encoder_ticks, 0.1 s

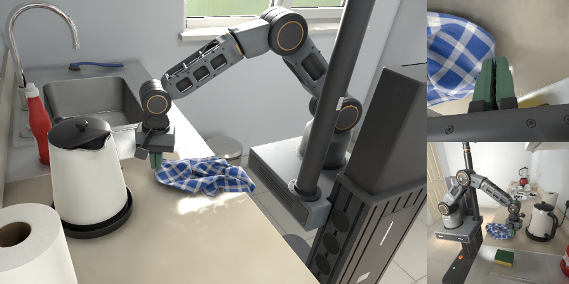R joints -81 38 85 -1 56 -73, 148 517 45, 1 0 -100, 43 90 1, 3. Torso joints 500. Camera -525 713 557, 74 -40 -54, -44 -90 7
1132,2483,3018,2042,2688,1212,3,500

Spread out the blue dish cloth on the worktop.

1135,2406,3040,2043,2748,1179,0,500
